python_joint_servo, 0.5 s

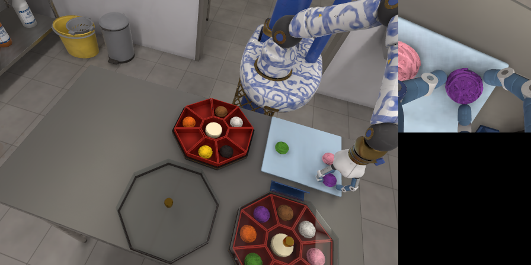R joints -63 46 -42 97 38 51 13, 473 267 28, 1 0 -100, 99 -13 1, 50, tips 0 -33 146, 29 17 146, -28 16 146. Torso joints 534. Base. Camera 937 -99 757, -55 -11 -83, -30 95 7
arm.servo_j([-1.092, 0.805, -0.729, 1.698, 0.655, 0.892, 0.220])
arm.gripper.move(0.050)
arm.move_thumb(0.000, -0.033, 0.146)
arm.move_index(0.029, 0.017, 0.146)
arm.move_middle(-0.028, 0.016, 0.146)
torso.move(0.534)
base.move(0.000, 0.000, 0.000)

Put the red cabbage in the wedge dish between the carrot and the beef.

arm.servo_j([-1.090, 0.808, -0.726, 1.699, 0.658, 0.886, 0.218])
arm.gripper.move(0.042)
arm.move_thumb(0.000, -0.029, 0.147)
arm.move_index(0.025, 0.015, 0.146)
arm.move_middle(-0.025, 0.014, 0.146)
